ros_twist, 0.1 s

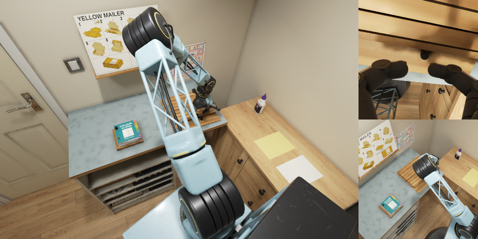R 514 -437 65, 6 -4 -100, -18 -98 3, 29, tips 0 -27 158, 30 125 157, 0 25 160, -30 124 157. Camera 0 155 906, 51 -41 -76, -63 -78 0

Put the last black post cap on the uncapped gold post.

twist: {linear: {x: -0.019, y: -0.038, z: -0.063}, angular: {x: 0.02, y: 0.00, z: -0.65}}
gripper: {position: 0.029}
thumb: {thumb_x: 0.000, thumb_y: 0.000, thumb_z: 0.000}
index: {index_x: 0.000, index_y: 0.000, index_z: 0.000}
middle: {middle_x: 0.000, middle_y: 0.000, middle_z: 0.000}
ring: {ring_x: 0.000, ring_y: 0.000, ring_z: 0.000}
